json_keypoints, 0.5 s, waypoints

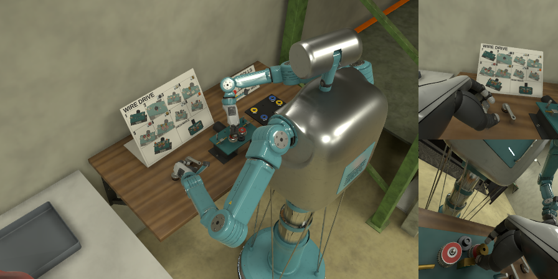R 400 19 118, -1 0 -100, -81 58 1, 17, tips 16 24 125, 16 69 126, 6 43 74. L 350 315 157, 26 -70 -67, -94 -35 0, 22, tips 15 -29 125, 24 -66 126, 6 -65 126. Base. Camera -483 970 1461, 50 -46 -73, -67 -74 0
{"right": {"points": [401.1, 18.6, 238.1, 415.3, 8.0, 118.0, 385.5, 29.4, 118.2], "thumb": [15.5, 24.4, 124.7], "index": [15.5, 69.0, 125.5], "middle": [6.2, 43.2, 73.9]}, "left": {"points": [319.1, 398.6, 237.6, 330.2, 307.6, 157.4, 369.4, 322.0, 157.4], "thumb": [14.8, -28.6, 124.5], "index": [24.2, -65.7, 125.8], "middle": [6.1, -65.1, 125.5]}, "base": [0.0, 0.0, 0.000]}

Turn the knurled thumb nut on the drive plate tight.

{"right": {"points": [398.7, 19.5, 236.1, 406.6, 10.9, 116.2, 394.1, 26.5, 116.0], "thumb": [15.4, 34.2, 122.9], "index": [15.6, 59.8, 123.7], "middle": [6.7, 43.3, 73.7]}, "left": {"points": [319.8, 399.5, 237.5, 330.8, 308.2, 157.5, 370.4, 322.8, 157.4], "thumb": [14.8, -28.7, 124.5], "index": [24.2, -66.2, 125.8], "middle": [6.1, -64.7, 125.6]}, "base": [0.3, 0.4, 0.000]}
